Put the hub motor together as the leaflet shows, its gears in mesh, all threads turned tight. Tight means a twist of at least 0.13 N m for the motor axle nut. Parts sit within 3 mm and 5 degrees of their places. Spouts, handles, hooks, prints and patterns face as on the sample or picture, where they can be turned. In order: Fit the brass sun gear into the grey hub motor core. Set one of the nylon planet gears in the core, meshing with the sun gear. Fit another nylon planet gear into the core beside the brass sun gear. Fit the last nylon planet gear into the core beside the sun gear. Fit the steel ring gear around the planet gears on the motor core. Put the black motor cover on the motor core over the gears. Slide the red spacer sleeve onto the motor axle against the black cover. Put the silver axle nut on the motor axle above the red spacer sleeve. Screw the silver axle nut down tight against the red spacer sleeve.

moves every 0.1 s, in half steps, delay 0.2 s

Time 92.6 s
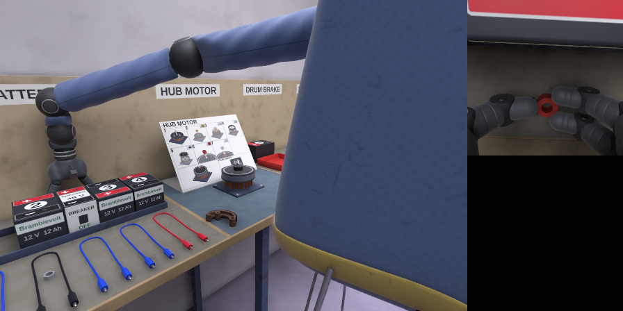C514 R363593453498600502424499435013t500481659i515516660m485516660e468470461

hold
hold
R501492498
R501484498
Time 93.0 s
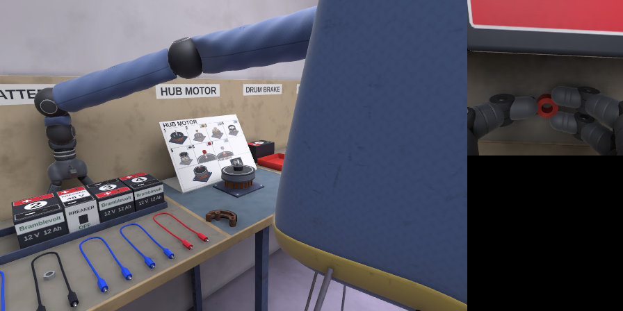C514 R364593453499600500424500435013t500481659i515516660m485516660e467471460

R501476498
R504470499
R509448502
R518424504e510448520
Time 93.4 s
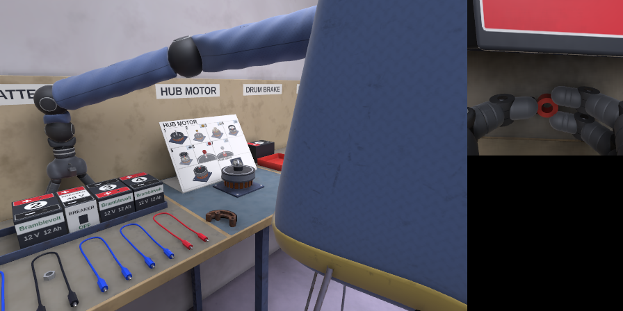C514 R364590453499600500424500435013t500481659i515516660m485516660e468469461

R536410509m500498499e525418537
R555410512e539420554
R575420517t500502499i500498499m500497498e551436565
R584430521e559428565
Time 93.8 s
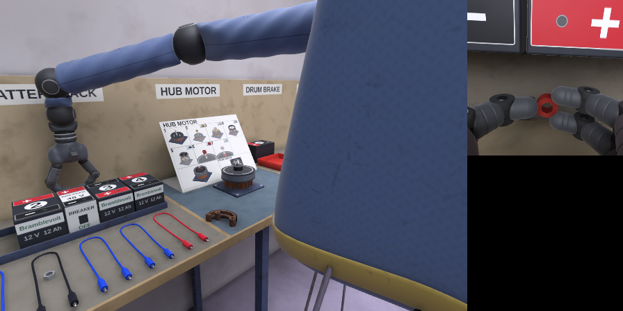C514 R368576454499600501424500435013t500481659i515516660m485516660e472457468

R593446520e565436565
R598454519499498496500m500497499e570454566
R602464518499492496500e574468567
R605472519499484498500e576474564
